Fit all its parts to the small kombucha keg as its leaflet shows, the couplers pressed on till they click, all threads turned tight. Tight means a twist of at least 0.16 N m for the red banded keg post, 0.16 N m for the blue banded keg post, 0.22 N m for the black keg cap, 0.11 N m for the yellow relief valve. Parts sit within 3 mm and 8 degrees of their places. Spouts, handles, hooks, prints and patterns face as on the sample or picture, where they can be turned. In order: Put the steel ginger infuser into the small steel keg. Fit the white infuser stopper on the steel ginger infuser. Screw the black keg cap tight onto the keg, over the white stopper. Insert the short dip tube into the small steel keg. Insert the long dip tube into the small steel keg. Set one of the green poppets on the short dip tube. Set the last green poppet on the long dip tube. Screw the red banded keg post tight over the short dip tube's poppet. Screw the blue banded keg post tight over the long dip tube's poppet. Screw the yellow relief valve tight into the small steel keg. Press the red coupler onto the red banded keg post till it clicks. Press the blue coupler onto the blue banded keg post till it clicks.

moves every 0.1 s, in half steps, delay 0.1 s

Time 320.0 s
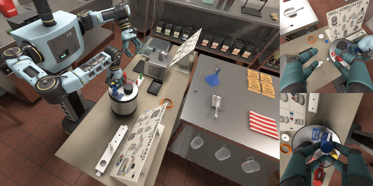C551 R474659392500600498402500519020t519483630i519519630m481506627r481495627e419612340 L499626426535582454421499438042t518529631i519471631m481471631r481529631e474606523

Rm500487493r500513492
Rm500487492
R497500499t500511496i500481493m500492495r500508495
R495504498504500498500t500503499i500495499m500500499r500500499
R494506496t500498500i500502500m500504500r500496500
Rt500497500i500504500m500506501r500494501
R497506497t500494500i500507500m500512501r500489501
Rt500488500i500513500m500518503r500482503
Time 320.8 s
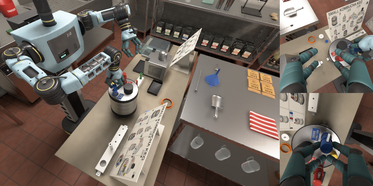C551 R473659392500600499402501519024t519481630i519521630m481509627r481491627e418612339 L499626426535582454421499438042t518529631i519471631m481471631r481529631e474606523

Rt500487500m500517503r500483503
R497500499502500499500t500493501i500504501m500513503r500487503
Rt500500501i500499501
Rr500496501
Ri500498500
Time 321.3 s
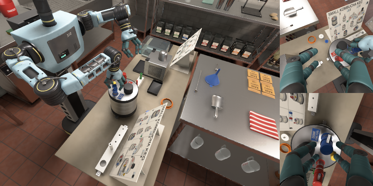C551 R473660392500600500402500519046t519469631i519531631m481528630r481472630e418613339 L499626426535582454421499438042t518529631i519471631m481471631r481529631e474606523

hold
R497498499r500500501
hold
R497490499
R497472499
R497452497499498498500r500500499
R495432494500496491500
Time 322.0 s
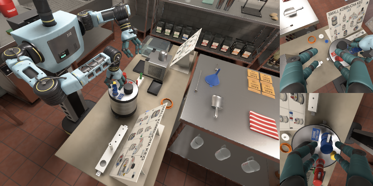C551 R474657392501600500402501519042t519471631i519529631m481529631r481471632e418611339 L499626426535582454421499438042t518529631i519471631m481471631r481529631e474606523

R491422480500492480500
R484418450500488467500
R477424422500484456500
R473432400499482450500
R471440390497482451500e375496417
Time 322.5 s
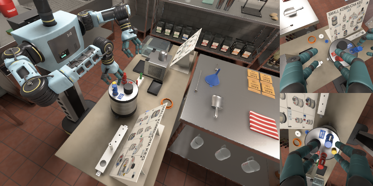C551 R472643385517598500402517513042t519471631i519529631m481529631r481471631e410607331 L499626427535582454421499438042t518529631i519471631m481471631r481529631e474606523

R473444389495482452500
R474444397493484452500
R479446417494488459500
R483456440495492469500
R489472467496496482500
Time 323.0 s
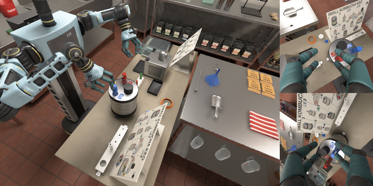C551 R468630363551586502414551500042t519471631i519529631m481529631r481471631e383608316 L499626426535582454421499438042t518529631i519471631m481471631r481529631e474606523

hold
R499496498
hold
hold
hold
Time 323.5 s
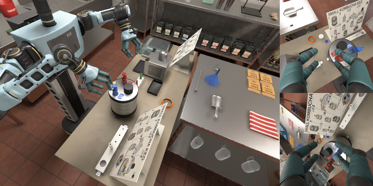C551 R467626358558581502419558498042t519471631i519529631m481529631r481471631e377608315 L499626426535582454421499438042t518529631i519471631m481471631r481529631e474606523

hold
R497500503
hold
hold
hold
hold
